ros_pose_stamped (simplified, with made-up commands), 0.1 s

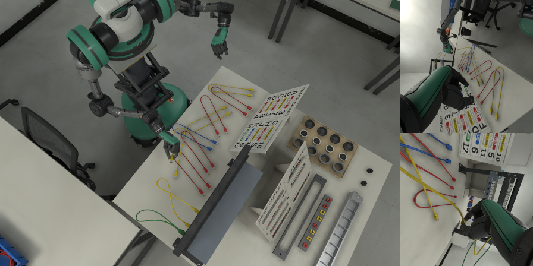R 609 -243 132, 52 -62 -59, 76 64 0, 0, tips 15 37 124, 16 60 125, 7 45 63, -10 42 56, -22 42 51. L 413 310 219, 57 1 -82, 0 100 1, 15, tips 15 -25 125, 15 -68 126, 7 -44 75, -10 -41 66, -21 -40 59. Base. Camera 943 -375 1310, -26 25 -93, 70 71 0
right_pose: {position: {x: 0.6092, y: -0.2434, z: 0.1324}, orientation: {x: 0.376, y: 0.807, z: -0.190, w: 0.413}}
right_gripper: {position: 0.0000}
right_thumb: {thumb_x: 0.0152, thumb_y: 0.0374, thumb_z: 0.1239}
right_index: {index_x: 0.0156, index_y: 0.0597, index_z: 0.1250}
right_middle: {middle_x: 0.0069, middle_y: 0.0449, middle_z: 0.0626}
right_ring: {ring_x: -0.0100, ring_y: 0.0419, ring_z: 0.0564}
right_little: {little_x: -0.0217, little_y: 0.0417, little_z: 0.0508}
left_pose: {position: {x: 0.4128, y: 0.3101, z: 0.2194}, orientation: {x: 0.000, y: 0.954, z: 0.005, w: 0.301}}
left_gripper: {position: 0.0152}
left_thumb: {thumb_x: 0.0146, thumb_y: -0.0255, thumb_z: 0.1250}
left_index: {index_x: 0.0150, index_y: -0.0678, index_z: 0.1258}
left_middle: {middle_x: 0.0065, middle_y: -0.0435, middle_z: 0.0746}
left_ring: {ring_x: -0.0100, ring_y: -0.0406, ring_z: 0.0661}
left_little: {little_x: -0.0215, little_y: -0.0396, little_z: 0.0593}
base: {forward: 0.0000, left: 0.0000, turn_left: 0.000}

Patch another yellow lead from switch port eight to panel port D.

right_pose: {position: {x: 0.6015, y: -0.1976, z: 0.1701}, orientation: {x: 0.351, y: 0.819, z: -0.178, w: 0.418}}
right_gripper: {position: 0.0004}
right_thumb: {thumb_x: 0.0192, thumb_y: 0.0654, thumb_z: 0.1104}
right_index: {index_x: 0.0216, index_y: 0.0314, index_z: 0.1113}
right_middle: {middle_x: 0.0069, middle_y: 0.0450, middle_z: 0.0627}
right_ring: {ring_x: -0.0105, ring_y: 0.0415, ring_z: 0.0570}
right_little: {little_x: -0.0213, little_y: 0.0418, little_z: 0.0507}
left_pose: {position: {x: 0.4128, y: 0.3103, z: 0.2193}, orientation: {x: 0.000, y: 0.954, z: 0.004, w: 0.301}}
left_gripper: {position: 0.0151}
left_thumb: {thumb_x: 0.0147, thumb_y: -0.0260, thumb_z: 0.1249}
left_index: {index_x: 0.0148, index_y: -0.0673, index_z: 0.1258}
left_middle: {middle_x: 0.0065, middle_y: -0.0434, middle_z: 0.0746}
left_ring: {ring_x: -0.0102, ring_y: -0.0399, ring_z: 0.0660}
left_little: {little_x: -0.0212, little_y: -0.0395, little_z: 0.0587}
base: {forward: -0.0001, left: 0.0002, turn_left: 0.000}
